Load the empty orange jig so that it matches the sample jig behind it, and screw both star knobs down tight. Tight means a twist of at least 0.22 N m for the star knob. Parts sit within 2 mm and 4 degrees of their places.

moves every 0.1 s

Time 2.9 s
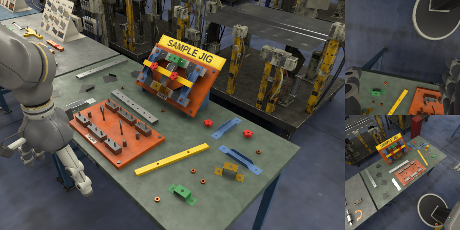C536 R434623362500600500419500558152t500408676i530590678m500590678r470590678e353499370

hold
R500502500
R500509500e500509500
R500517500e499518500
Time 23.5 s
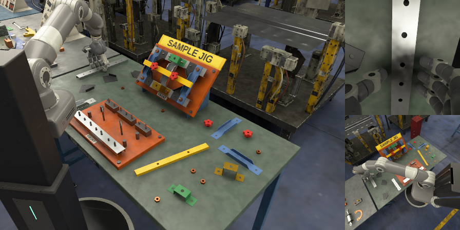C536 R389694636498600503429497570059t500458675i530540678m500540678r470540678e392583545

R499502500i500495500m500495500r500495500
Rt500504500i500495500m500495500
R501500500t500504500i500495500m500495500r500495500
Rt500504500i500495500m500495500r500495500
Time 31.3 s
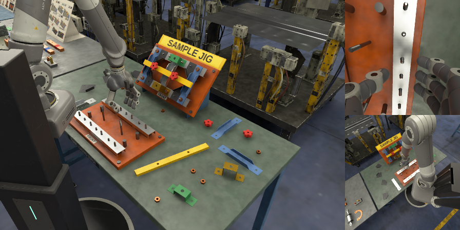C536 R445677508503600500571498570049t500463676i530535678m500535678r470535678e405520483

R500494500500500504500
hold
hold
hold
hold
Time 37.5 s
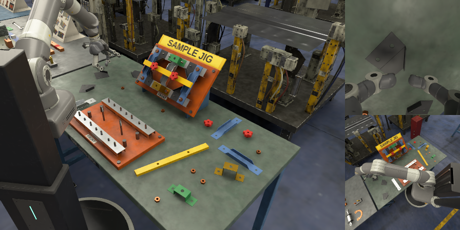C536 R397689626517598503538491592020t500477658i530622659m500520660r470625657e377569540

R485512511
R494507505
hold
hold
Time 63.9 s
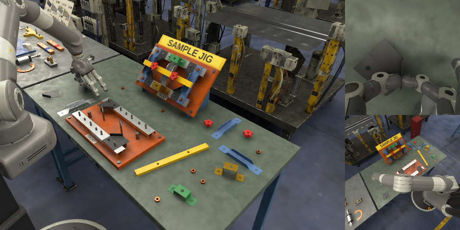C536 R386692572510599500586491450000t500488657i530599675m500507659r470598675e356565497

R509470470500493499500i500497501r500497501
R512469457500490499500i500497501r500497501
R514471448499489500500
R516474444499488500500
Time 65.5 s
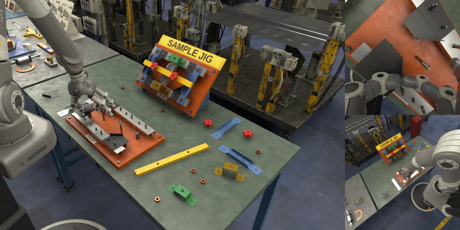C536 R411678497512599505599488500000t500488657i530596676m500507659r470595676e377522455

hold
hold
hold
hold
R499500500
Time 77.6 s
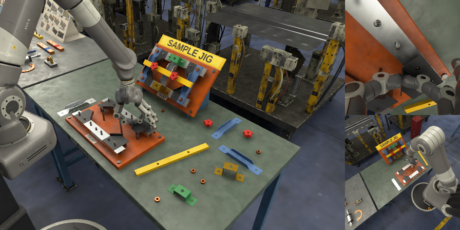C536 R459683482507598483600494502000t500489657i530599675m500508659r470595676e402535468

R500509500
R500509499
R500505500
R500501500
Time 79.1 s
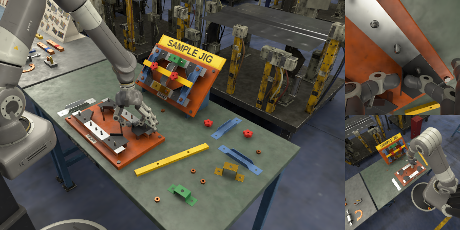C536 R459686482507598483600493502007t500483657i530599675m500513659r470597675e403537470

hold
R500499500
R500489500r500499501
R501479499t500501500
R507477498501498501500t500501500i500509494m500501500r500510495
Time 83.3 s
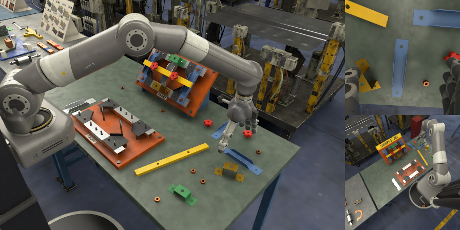C536 R566676453500600500571500570152t500407676i530591678m500591678r470591678e475569441

B511500477
R498499501
R498499502
hold
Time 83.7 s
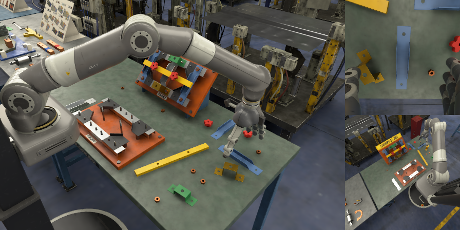C536 R569676447500600501574500567152t500407676i530591678m500591678r470591678e478569439

hold
hold
hold
hold
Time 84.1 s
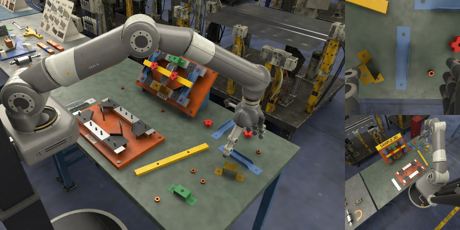C536 R569676447500600500574500567152t500407676i530591678m500591678r470591678e478569439

hold
R500507502501500499500t500505500i500495500m500495500r500496500
R500514504t500513500i500488500m500487500r500488500
R500519503501500499500t500512500i500488500m500488500
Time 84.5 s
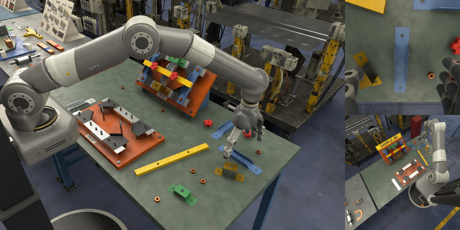C536 R569680449501600501574498567142t500416676i530581678m500581679r470582679e479570439

R500520500501500498500t500510499i500489499m500489499r500490499
R499518497t500507500i500489500m500489500r500490500
R499515497501499499500t500506500i500488500m500488500r500489500
R500509498t500506500i500488500m500488500r500489500
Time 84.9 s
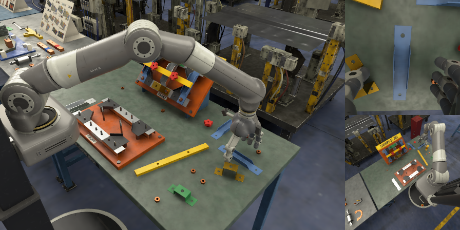C536 R569688448503600503573496568119t500425676i530567678m500567678r470569678e480573438

R500503499t500507500i500488500m500488500r500489500
Rt500508500i500488500m500488500r500489500
Rt500509500i500488500m500488500r500489500
Rt500510500i500488500m500488500r500489500
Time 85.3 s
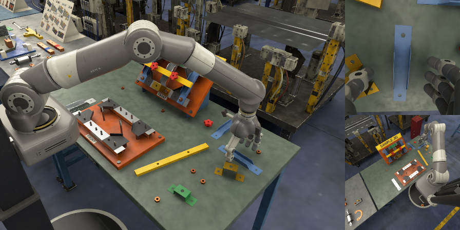C536 R569688448503600503573496568095t500433676i530552678m500552678r470555678e480573438

Rt500510500i500488500m500488500r500489500
Rt500511500i500488500m500488500r500488500
Rt500511500i500495500m500495500r500489500
Rt500510500i500496500m500496500r500495500
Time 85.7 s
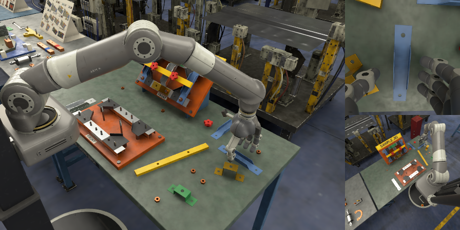C536 R569688448503600503573496568072t500446676i530541678m500541678r470542678e480573438

Rt500511500r500496500
Rt500511500i500498500m500498500
Rt500501500i500498500m500498500
Rt500507498i500495499m500495499r500494499
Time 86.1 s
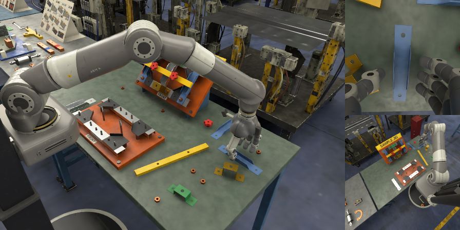C536 R569688448503600503573496568061t500454676i530539678m500539678r470539678e480573438

R500501500t500505500i500499500m500499500r500499500
R500506500t500508498i500497499m500497499r500497499
R500512500t500502500i500502500m500502500r500502500
R500513500500501500500
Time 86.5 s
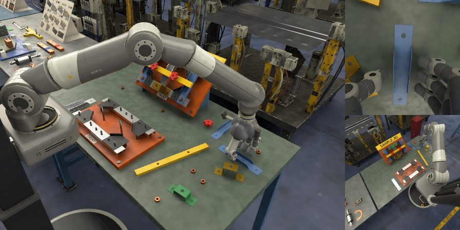C536 R569691448503600503573496568054t500460675i530537677m500537678r470537678e481575438

R500511500
R500508500
R500505500t500503500i500497500m500497500r500497500
R500502500t500505500i500496500m500496500r500495500
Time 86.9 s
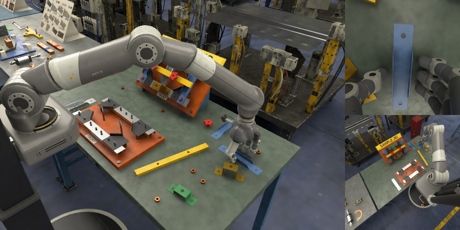C536 R569694447503600503574496567054t500460676i530537678m500537678r470537678e482577438

Ri500496500m500496500
Rt500505500i500496500m500496500r500495500
Rt500505500i500496500m500496500r500495500
Ri500496500m500496500r500495500
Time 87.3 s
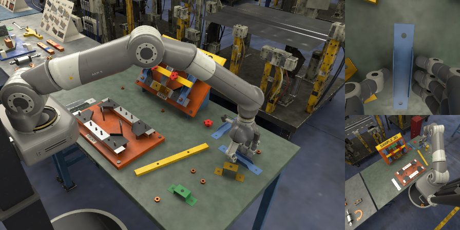C536 R569694447503600502574497567044t500465676i530532678m500532678r470531678e482577438

Rt500505500i500496500m500496500r500495500
Ri500496500m500496500r500495500
Rt500504500i500496500m500496500r500495500
Rt500504500i500496500m500496500r500501500
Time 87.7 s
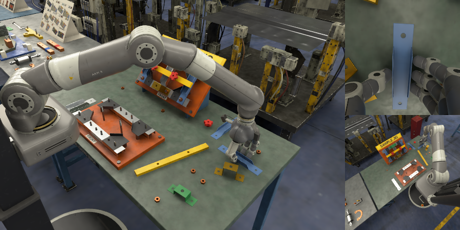C536 R569694447503600502574496567036t500468676i530527678m500527678r470526678e482577438

Rt500504500i500496500m500496500r500501500
Rt500499500i500496500m500496500
Rt500503499i500499500m500499500r500498499
Rt500512496i500496498m500495498r500493498
Rt500522493i500492497m500491497r500489497
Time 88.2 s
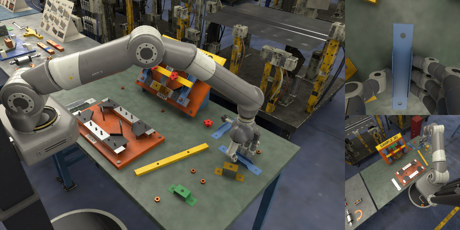C536 R569694447503600502574496567032t500470675i530525677m500525677r470525677e482577438

Rt500524492i500489497m500489497r500488497
Rm500489497
Rr500488497
R500500501m500488496
R500496501i500488496
R498490501500499500500
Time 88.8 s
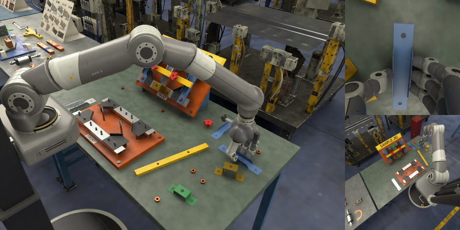C536 R569693448503600503574496568030t500471675i530525677m500525677r470525678e481576438

R491482504500497500500
R481477509500495500500
R468475516500491500500
R456477521500487500500
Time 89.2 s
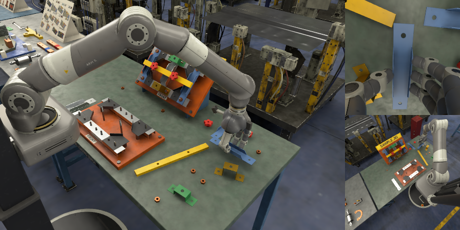C536 R558684453503600503566496575030t500471675i530525677m500525677r470525678e476564439

R449480524499486501500
R447483525499485501500
R446485525500485501500
R445486525500485501500
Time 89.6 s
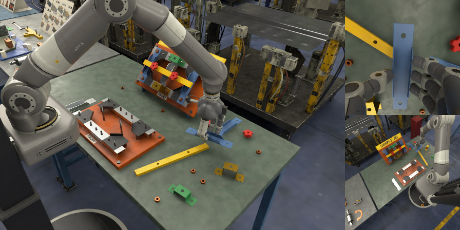C536 R535677463503600503547496588030t500471675i530525677m500525677r470525678e462545441

R445487525500485501500
R446488525500485501500
R446488525500485501500
R446489524499485501500
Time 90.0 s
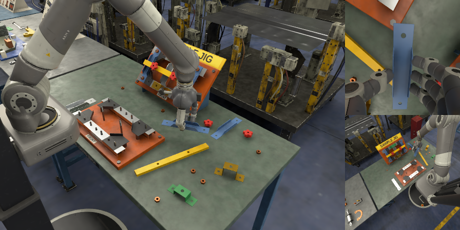C536 R511672473502600504526496597030t500471675i530525677m500525677r470525678e448533443

R445489524499485501500
R446490524500485501500
R446490525500485502500
R446490524500485502500
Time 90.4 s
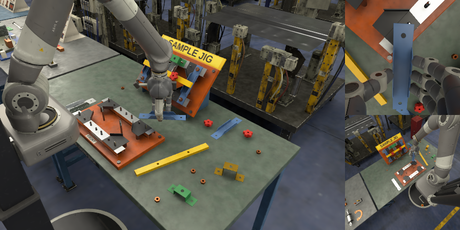C536 R486667484500600504503496600030t500471675i530525677m500525677r470525678e435524444

R445491524500485501500
R445491525500484501500
R445492525500484501500
R445493524500484501500
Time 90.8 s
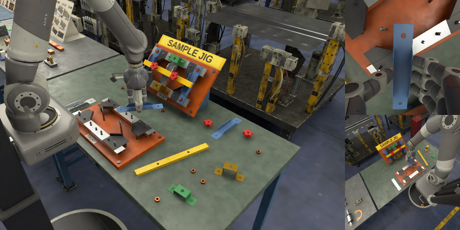C536 R462664494500600503479497598030t500471675i530525677m500525677r470525678e422519444

R444494523500484501500
R444495523500484500500
R445498523500483501500
R444500523500483501500
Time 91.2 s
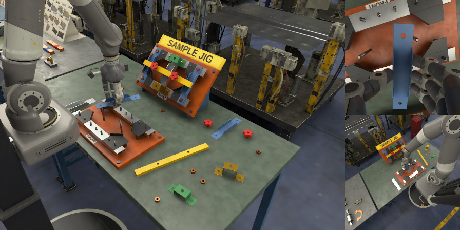C536 R437662503499600503455497589030t500471675i530525677m500525677r470525678e412516445

R444503522500483501500
R445506521500483501500t500521493r500487496
R451512519501485501500
R460518515501487501500
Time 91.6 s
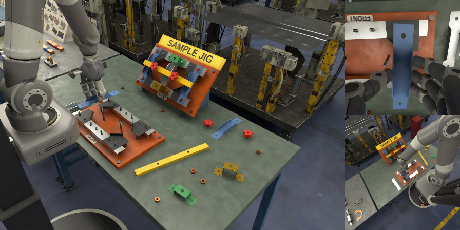C536 R414667511498600502435497576030t500471675i530525677m500525677r470525678e409517451

R473520510500491501500
R486519506500496501500
R495512502
hold
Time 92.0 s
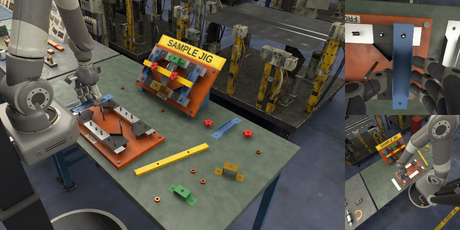C536 R408673513497600502430497571030t500471675i530525677m500525677r470525678e411520460

R500499500501500500500
R500499500
R500500500
R501503500501500500500
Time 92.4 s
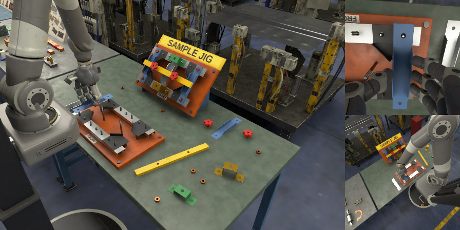C536 R408673514498600503430496571030t500471675i530525677m500525677r470525678e411520460

R501507501502500500500
R500510501
R500511500
R500511500
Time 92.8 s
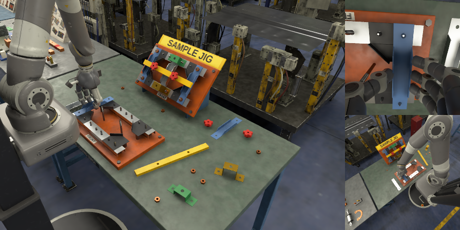C536 R408678514497600504430495571030t500471675i530525677m500525677r470525678e413522463

R500511500
R500507500
hold
hold
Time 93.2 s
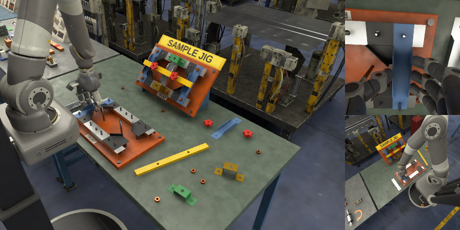C536 R408681514497600504430495571030t500471675i530525677m500525677r470525678e414523466

hold
Rt500517494i500491497m500491497r500490496
Rt500507498i500497499m500496499r500496499
Rt500499500i500501500m500501500r500501500
Rt500498500i500502500m500502500r500502500
Rt500497500i500503500m500503500r500503500
Rt500496500i500504500m500504500r500504500
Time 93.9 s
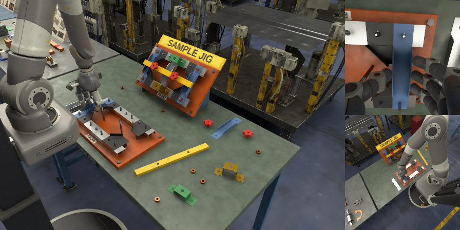C536 R408681514498600504430495571036t500468675i530528677m500527678r470527678e413523466

hold
Rt500499500i500504500m500504500r500504500
R500499500t500499500r500503500
R500490500m500502500
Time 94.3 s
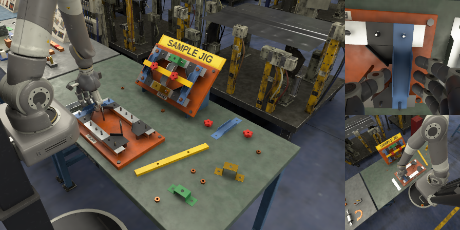C536 R408680514497600504430495571043t500466675i530532678m500532678r470532678e413523466

R500480501
R497478504i500501500m500501500r500501500
R493482511t500496500i500504500m500504500r500504500
R485490523499500500500t500491500i500509500m500509500r500509500
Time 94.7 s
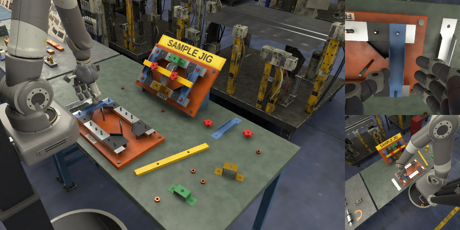C536 R406671517498600504430495571048t500463675i530534678m500534678r470534678e411520460

R477498534
R471507538499500500500
R468515537
R466524530500501500500
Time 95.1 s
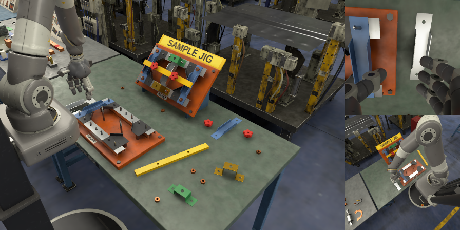C536 R393676533498600503430497572061t500457675i530541678m500541678r470541678e409525473

R466530523500501500500
R474529515
R485524508
R494514503
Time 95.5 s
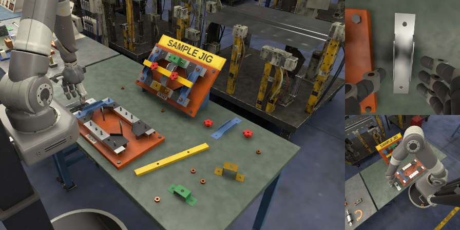C536 R383688538498600502431497572061t500457675i530541678m500541678r470541678e404534487

hold
hold
hold
R500506499
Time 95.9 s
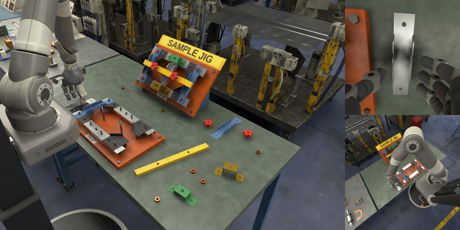C536 R383688539498600503431497572061t500457675i530541678m500541678r470541678e403535488

R500512500
R500513500
R500510500
R500507499
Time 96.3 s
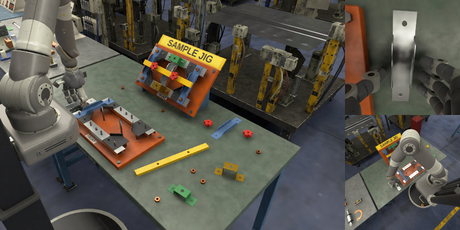C536 R383693538498600503431497572061t500457675i530541678m500541678r470541678e403538492

R500505500t500504500i500496500m500496500r500496500
Rr500495500
Rt500505500i500496500m500495500r500495500
Rt500504500i500496500m500495500r500495500
